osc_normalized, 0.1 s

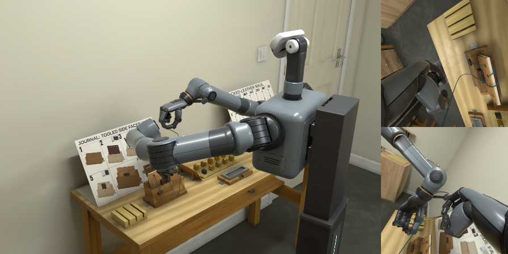R 541 75 348, 6 34 -94, 53 79 32, 0, tips 17 40 107, 24 50 109, 6 44 68, -13 41 61. L 488 110 198, -11 -81 -58, 35 -58 74, 4, tips 17 -31 107, 25 -61 109, 6 -44 75, -13 -40 67. Base. Camera -459 1385 1058, 51 -76 -39, -83 -56 1

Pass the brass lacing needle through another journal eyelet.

[0.008, -0.016, -0.146, 0.008, 0.039, -0.005, 1.00, 0.000, 0.000, 0.000, 0.000, 0.000, 0.000, 0.000, 0.000, 0.000, 0.000, 0.000, 0.000, 0.003, -0.005, -0.001, 0.000, 0.000, 0.000, 0.91, 0.000, 0.000, 0.000, 0.000, 0.000, 0.000, 0.000, 0.000, 0.000, 0.000, 0.000, 0.000, 0.000, 0.000, 0.000]
